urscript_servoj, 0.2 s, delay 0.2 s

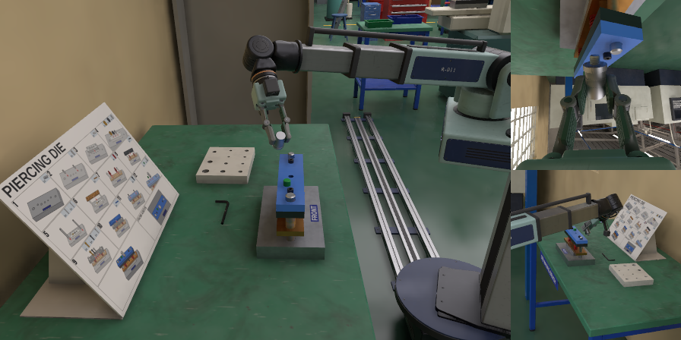R joints -37 98 121 121 47 -98 94, 501 543 188, -47 56 -68, -77 -64 1, 24. Torso joints 614. Base. Camera 175 1352 556, 39 -80 -46, -91 -42 -4
servoj([-0.6415, 1.7134, 0.121, 0.121, 0.8247, -1.7065, 1.6470])
rq_move(193)
set_torso([0.614])
set_base([0.000, 0.000, 0.0000])

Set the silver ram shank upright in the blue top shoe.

servoj([-0.6818, 1.5713, 0.146, 0.146, 1.3649, -1.8127, 1.5214])
rq_move(214)
